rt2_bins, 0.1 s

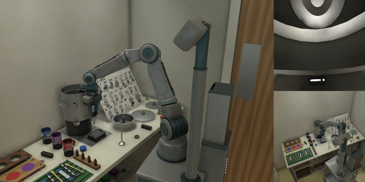R 541 2 158, 0 0 -100, -13 -99 0, 37. Base. Camera -273 1097 842, 41 -83 -38, -90 -44 -1

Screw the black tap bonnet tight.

0 128 128 128 128 128 90 177 128 128 128
